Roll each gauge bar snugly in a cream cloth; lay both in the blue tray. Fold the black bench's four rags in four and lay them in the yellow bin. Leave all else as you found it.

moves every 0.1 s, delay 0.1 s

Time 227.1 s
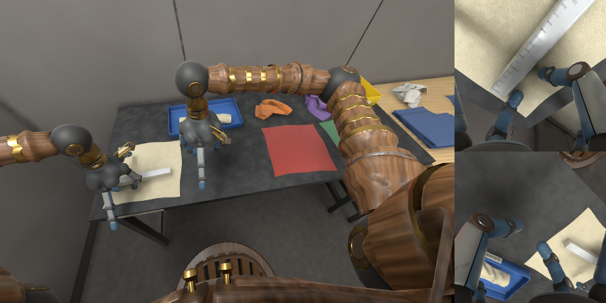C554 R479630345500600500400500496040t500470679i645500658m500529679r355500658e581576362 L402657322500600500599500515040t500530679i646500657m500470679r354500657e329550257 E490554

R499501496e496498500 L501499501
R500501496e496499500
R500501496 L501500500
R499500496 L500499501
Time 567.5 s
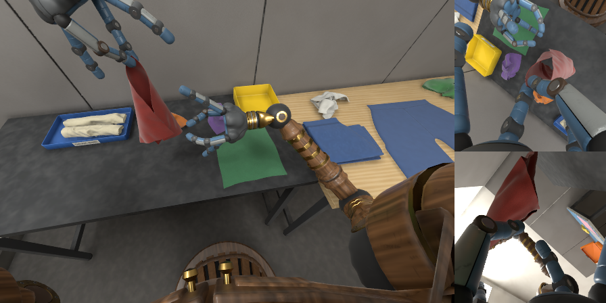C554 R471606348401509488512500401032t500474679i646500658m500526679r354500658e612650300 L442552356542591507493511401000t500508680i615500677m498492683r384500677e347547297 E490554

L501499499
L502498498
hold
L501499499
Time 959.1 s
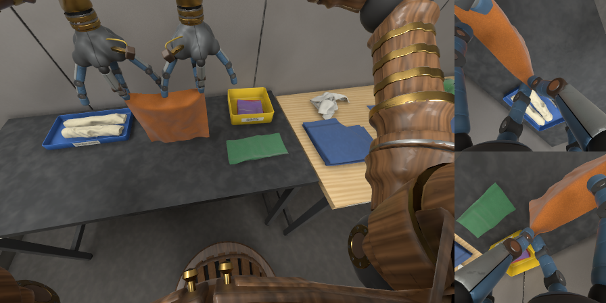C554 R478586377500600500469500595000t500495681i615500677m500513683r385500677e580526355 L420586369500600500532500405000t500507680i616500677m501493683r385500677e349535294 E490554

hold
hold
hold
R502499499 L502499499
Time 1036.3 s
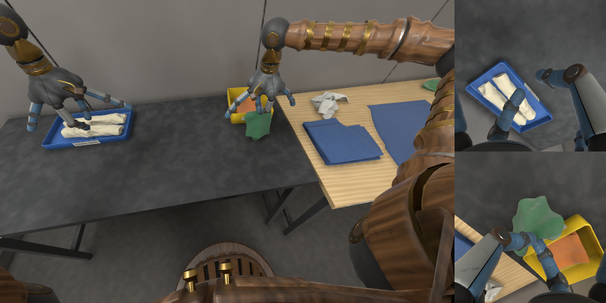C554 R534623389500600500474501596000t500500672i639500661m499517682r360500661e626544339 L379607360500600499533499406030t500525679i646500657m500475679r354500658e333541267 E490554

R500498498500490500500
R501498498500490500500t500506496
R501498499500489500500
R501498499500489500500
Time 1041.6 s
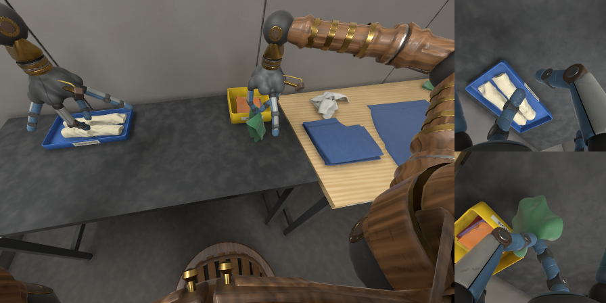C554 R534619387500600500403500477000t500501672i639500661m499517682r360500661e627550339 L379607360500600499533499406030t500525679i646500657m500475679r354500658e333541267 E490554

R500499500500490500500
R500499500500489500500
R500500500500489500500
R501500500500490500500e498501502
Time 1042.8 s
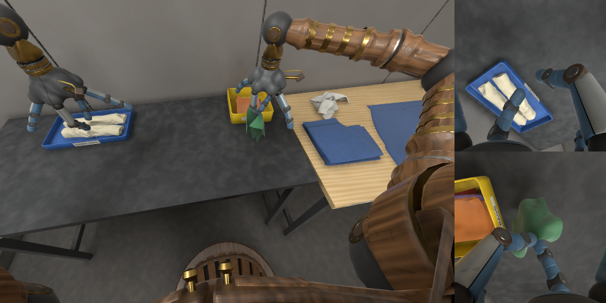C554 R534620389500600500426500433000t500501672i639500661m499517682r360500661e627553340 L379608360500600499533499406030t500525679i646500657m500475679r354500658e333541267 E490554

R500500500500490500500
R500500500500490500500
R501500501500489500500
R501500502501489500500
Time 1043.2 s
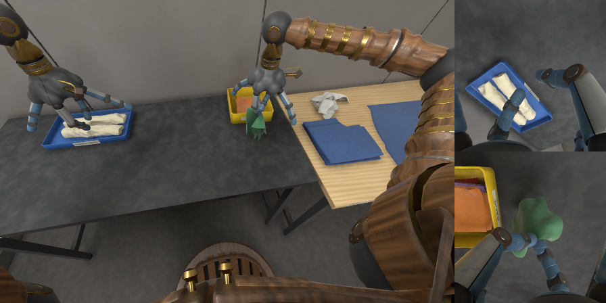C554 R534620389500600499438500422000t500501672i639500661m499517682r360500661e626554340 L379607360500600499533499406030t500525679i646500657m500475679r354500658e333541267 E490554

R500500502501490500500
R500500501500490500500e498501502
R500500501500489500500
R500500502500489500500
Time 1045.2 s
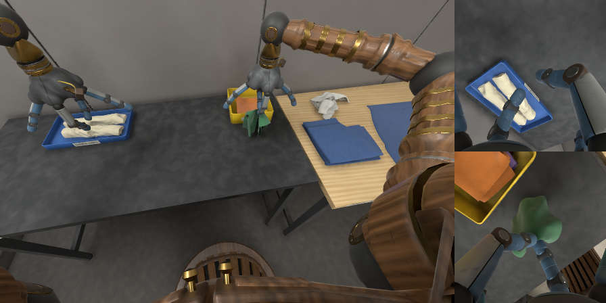C554 R534622394500600500506500400000t500501672i639500661m499518682r360500661e624557342 L379608360500600499533499406030t500525679i646500657m500475679r354500658e333541266 E490554

hold
hold
hold
hold
hold
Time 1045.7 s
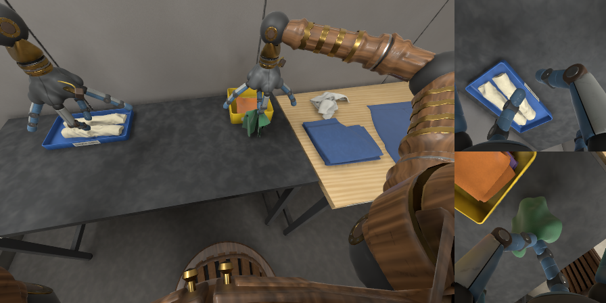C554 R534622394500600500505500400000t500501672i639500661m499518682r360500661e624557342 L379608360500600499533499406030t500525679i646500657m500475679r354500658e333541266 E490554

hold
hold
hold
hold
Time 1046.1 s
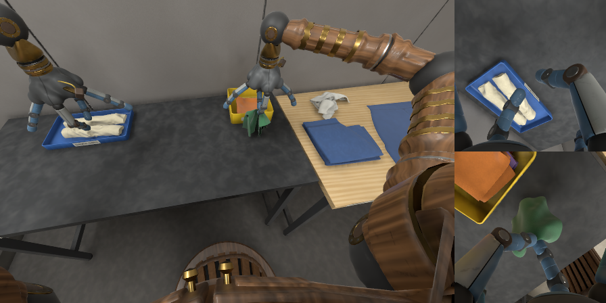C554 R534622394500600500505500400000t500501672i639500661m499518682r360500661e624557342 L379608360500600499533499406030t500525679i646500657m500475679r354500658e333541267 E490554

hold
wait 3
R501500502500499500500
R500502504
R500503507500499500500
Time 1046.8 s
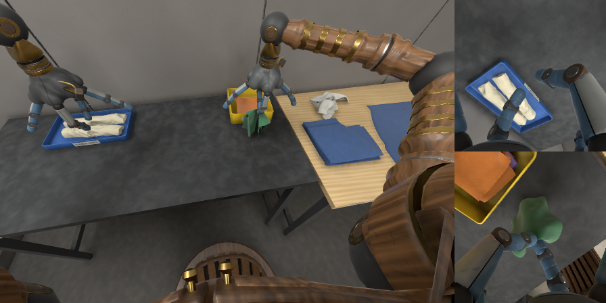C554 R534622395500600500506500400000t500501672i639500661m499518682r360500661e624557342 L379608360500600499533499406030t500525679i646500657m500475679r354500658e333541267 E490554

R500504509501498500500
R500504510501498500500
R499504511500498500500
R499504511500498500500e493501505
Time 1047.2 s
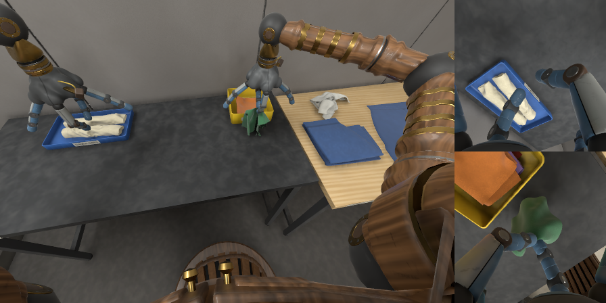C554 R533624399500600500508500400000t500501672i639500661m499518682r360500661e622559344 L379608360500600499533499406030t500525679i646500657m500475679r354500658e333541266 E490554

R499505511501498500500
R500505511501498500500
R499505511500498500500
R499505511499498500500
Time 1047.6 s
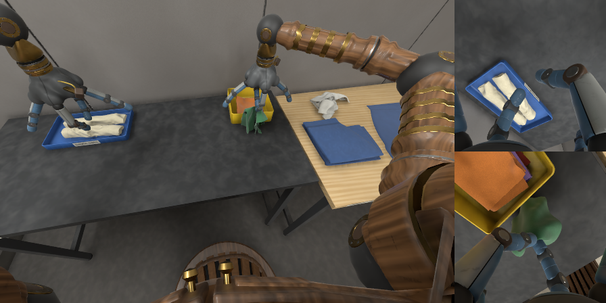C554 R533626404500600500512500401000t500501672i639500661m499518682r360500661e620560346 L379608360500600499533499406030t500525679i646500657m500475679r354500658e333541266 E490554

R499505511499497500500
R500505511499498500500
R500505511499498500500
R500505511499498500500
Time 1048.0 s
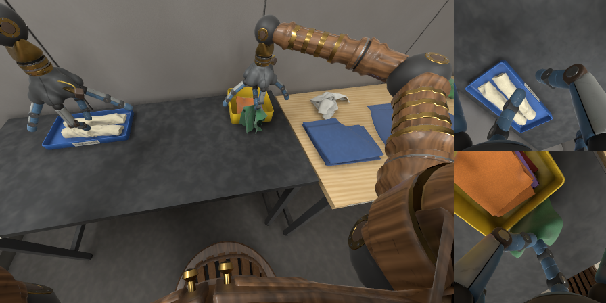C554 R532629409500600497515497401000t500501672i639500661m499518682r360500661e616562348 L379608360500600499533499406030t500525679i646500657m500475679r354500658e333541266 E490554

R500505511499498500500e488501507
R499505511499498500500
R499504512499498500500
R500505512499499500500
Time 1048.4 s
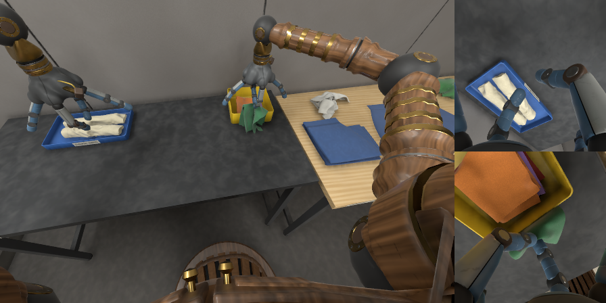C554 R532631415500600495519495402000t500501672i639500661m499518682r360500661e612562351 L379607360500600499533499406030t500525679i646500657m500475679r354500658e333541266 E490554

R499505511499499500500
R499504511499499500500
R499504511499500500500
R499504512499500500500
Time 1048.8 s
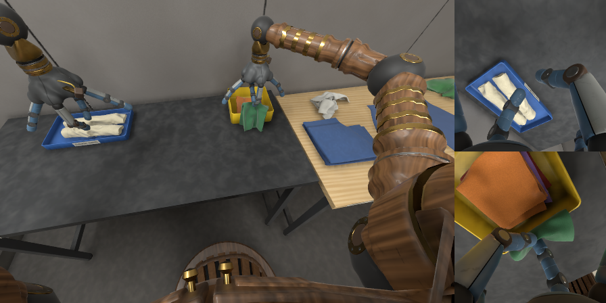C554 R531634420501600492520492402000t500501672i639500661m499518682r360500661e607564353 L379607360500600499533499406030t500525679i646500657m500475679r354500658e333541266 E490554

R500504512499500500500
R499504511499500500500
R500504511499499500500e483499508
R500503510499499499500m501492496e485499508
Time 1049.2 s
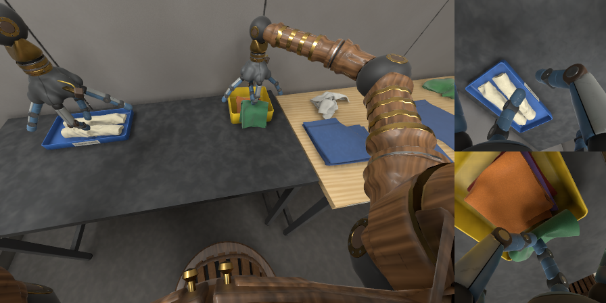C554 R531636426500599490520490403000t500501672i639500661m499518682r360500661e601566356 L379607360500600499533499406030t500525679i646500657m500475679r354500658e333541266 E490554

R500502508
R500503505500500500500
R500501503
R501500501
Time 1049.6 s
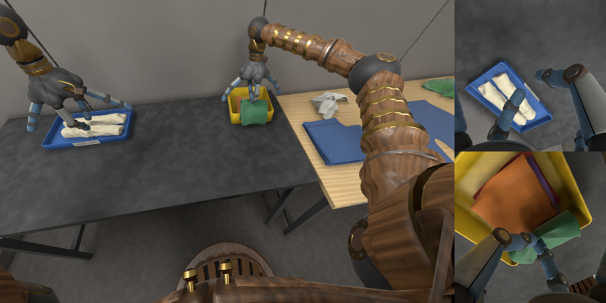C554 R531638430501599488521488403000t500501672i639500661m499518682r360500661e597566357 L379607360500600499533499406030t500525679i646500657m500475679r354500658e334541266 E490554

hold
hold
hold
hold
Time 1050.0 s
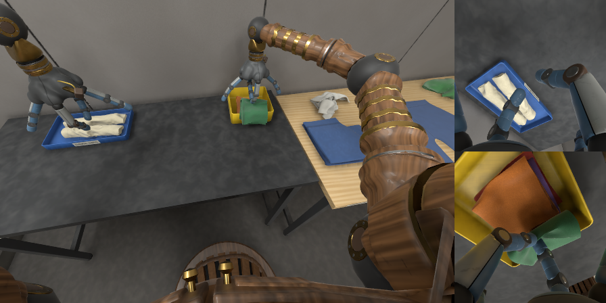C554 R530638430501599488521488403000t500501672i639500661m499518682r360500661e597566358 L379607360500600499533499406030t500525679i646500657m500475679r354500658e333541266 E490554

hold
hold
hold
hold
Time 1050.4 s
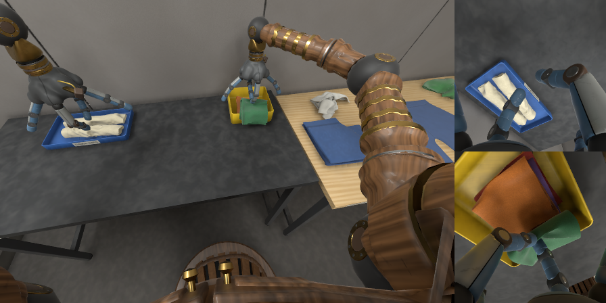C554 R531638430501599488521488403000t500501672i639500661m499518682r360500661e597566358 L379607360500600499533499406030t500525679i646500657m500475679r354500658e333541266 E490554

hold
R500500501500501500500
R500501504500502500500
R499502507500503500500
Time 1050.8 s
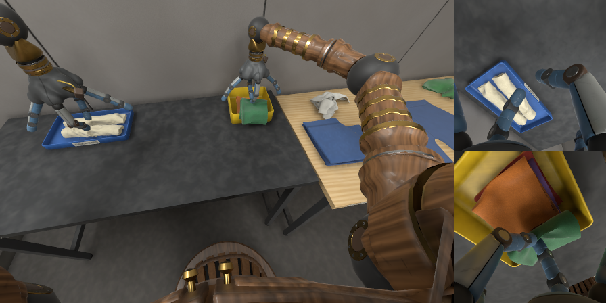C554 R530638431501599488520488403000t500501672i639500661m499518682r360500661e596566358 L379607360500600499533499406030t500525679i646500657m500475679r354500658e333541266 E490554

R499502508500504499500
R499503509500505499500
R498503510501505499500
R498503511501505499500
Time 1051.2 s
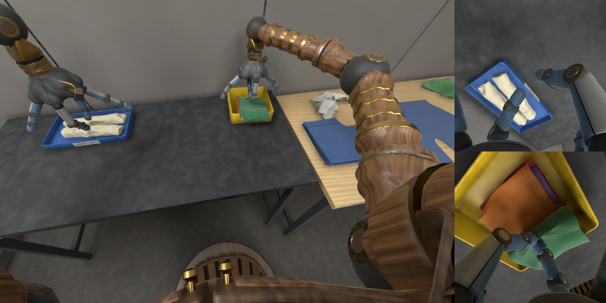C554 R530640435501599487513487402000t500501672i639500661m499518681r360500661e591567360 L379607360500600499533499406030t500525679i646500657m500475679r354500658e333541266 E490554

R499503511500505500500
R499504511500505500500
R498504510501505499500
R499504510502505499500
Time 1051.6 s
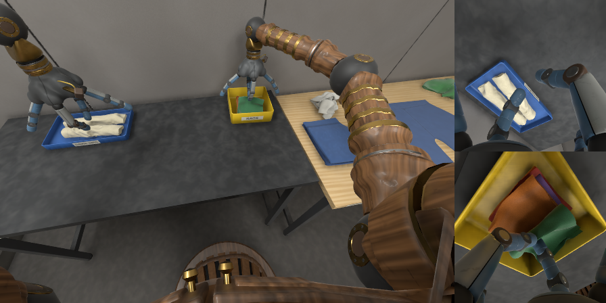C554 R529641440501599487507487401000t500501672i639500661m499518682r360500661e586568361 L379607360500600499533499406030t500525679i646500657m500475679r354500658e333541266 E490554

R499504510502505499500e483499504
R499504510502505500500
R499503511502505500500
R499503511502505500500
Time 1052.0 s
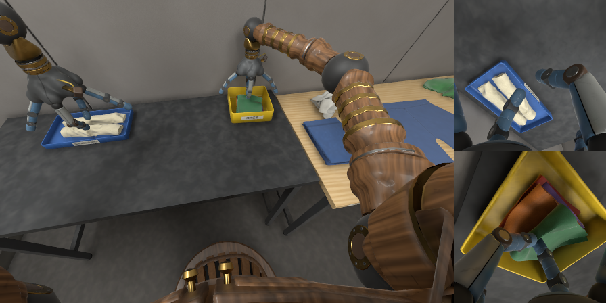C554 R528642445501599489499489401000t500501672i639500661m499518682r360500661e580567362 L379607360500600499533499406030t500525679i646500657m500475679r354500658e334540266 E490554

R499504510502505500500
R499503508501504499500
R500502506501503499500
R500502504502503500500
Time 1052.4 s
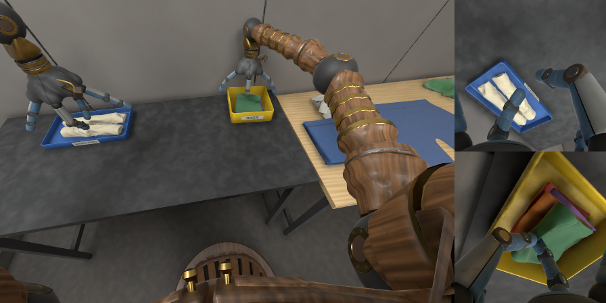C554 R527644450501599490491490401000t500501672i639500661m499518682r360500661e574569363 L379606360500600499533499406030t500525679i646500657m500475679r354500658e334540266 E490554

R501501503
R501500501
hold
hold
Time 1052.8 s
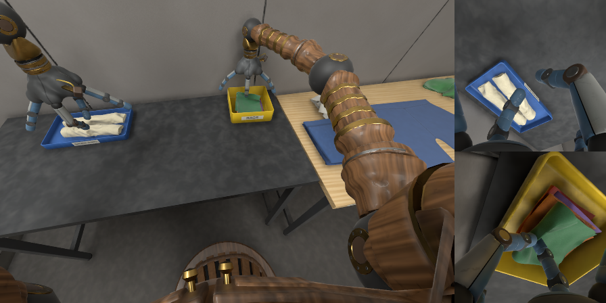C554 R527645452501600491488491401000t500501672i639500661m499518682r360500661e572569364 L379606360500600499533499406030t500525679i646500657m500475679r354500658e334540266 E490554

hold
hold
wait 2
R502499498
hold
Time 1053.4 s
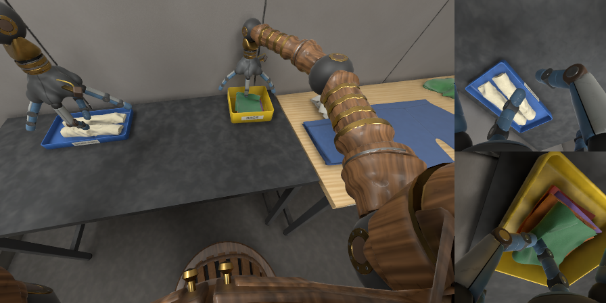C554 R527645452501600492489492401000t500501672i639500661m499518682r360500661e573569364 L379607360500600499533499406030t500525679i646500657m500475679r354500658e334540266 E490554

hold
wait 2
R501498499t500478509i507500497m501499497r494500497
Rt500469509m501504496
R501497499t500468508m501506496
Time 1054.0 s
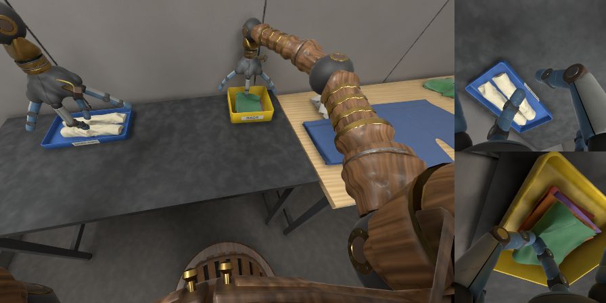C554 R527645452501600492489492401006t500491676i644500658m500516679r356500658e573569364 L379607360500600499533499406030t500525679i646500657m500475679r354500658e334540266 E490554

R501497499t500492501m500506500
R501497499t500504499
R501497499
R501497499501500500500t500504499
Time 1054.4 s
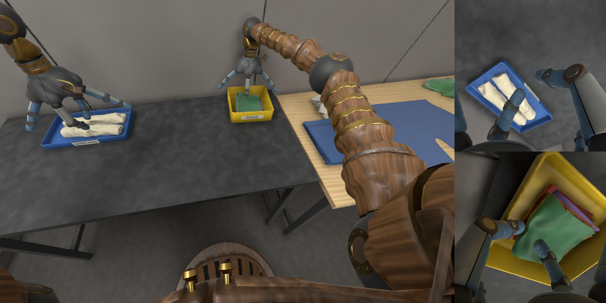C554 R527644452501600491489492401026t500476679i646500657m500522678r354500658e572568364 L379607360500600499533499406030t500525679i646500657m500475679r354500658e334540266 E490554

R501497498m500499501
R502497498
R502497499
R501497499
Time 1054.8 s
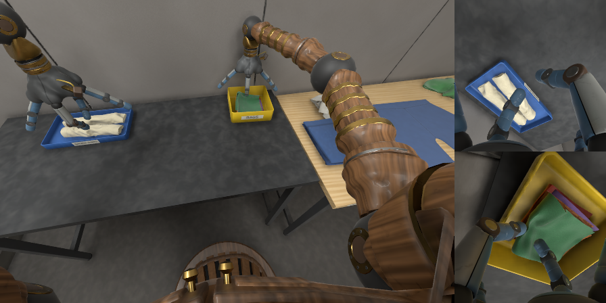C554 R527643452501600492489492401024t500478679i646500657m500522679r354500658e573568364 L379606360500600499533499406030t500525679i646500657m500475679r354500658e334540266 E490554

R500497499
hold
hold
hold
R502494498501500500500
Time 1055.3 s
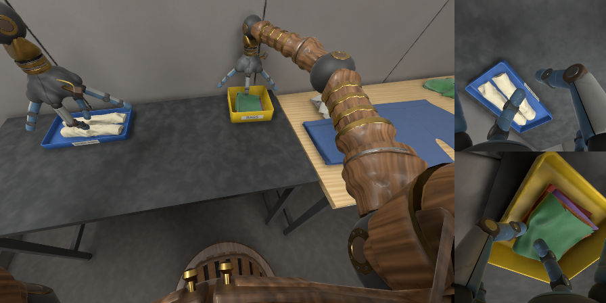C554 R527642453501600492489492401024t500478679i646500657m500522679r354500658e573568364 L379607360500600499533499406030t500525679i646500657m500475679r354500658e334540266 E490554

R502489497502500500500
R502485496503500501500
R501482495503500501500
R503481491502501500500e511490497
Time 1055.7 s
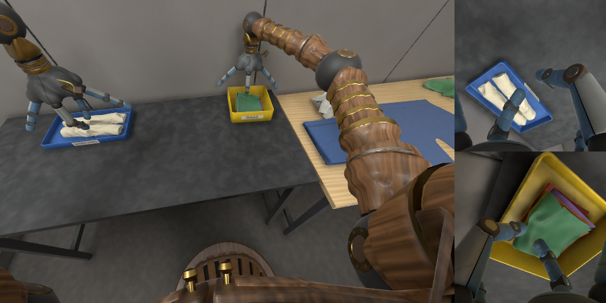C554 R527638452501600495489495401024t500478679i646500657m500522679r354500658e577566363 L379607360500600499533499406030t500525679i646500657m500475679r354500658e334540266 E490554

R504482486501502500500e515490496
R505483483501502501500e519491495
R504484482501501501500
R504484482501502500500
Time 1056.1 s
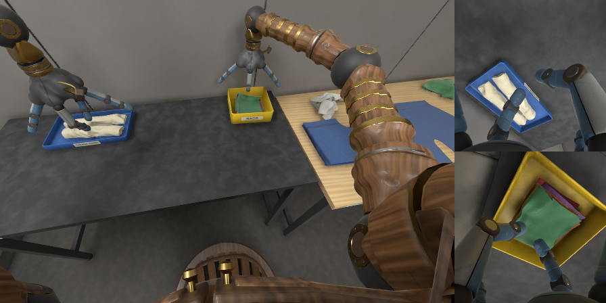C554 R528632447500600498486499401024t500478679i646500657m500522679r354500658e587562361 L379608360500600499533499406030t500525679i646500657m500475679r354500658e333541266 E490554

R504485481501503500500
R504487480500503501500
R504488479499503501500
R504488479499504500500e511493495
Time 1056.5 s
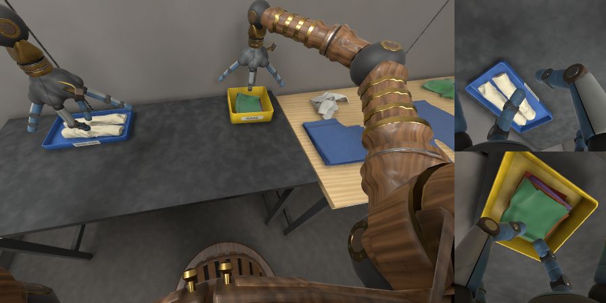C554 R529625438500600501482501402024t500478679i646500657m500522679r354500658e598559357 L379608360500600499533499406030t500525679i646500657m500475679r354500658e333541266 E490554

R504489479499504500500e512493494
R504491482499503500500e508495496
R504492486499503500500
R503494489
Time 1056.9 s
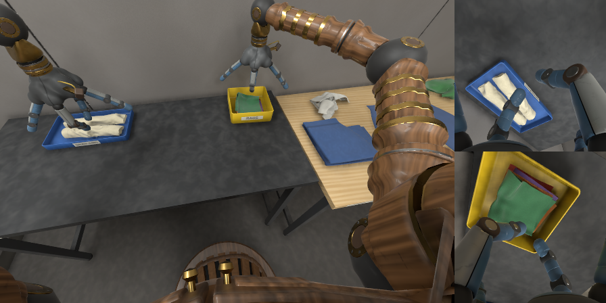C554 R530621431500600501477501403024t500478679i646500657m500522679r354500658e603555355 L379607360500600499533499406030t500525679i646500657m500475679r354500658e333541266 E490554

R502496492499501501500
R501498495
hold
hold
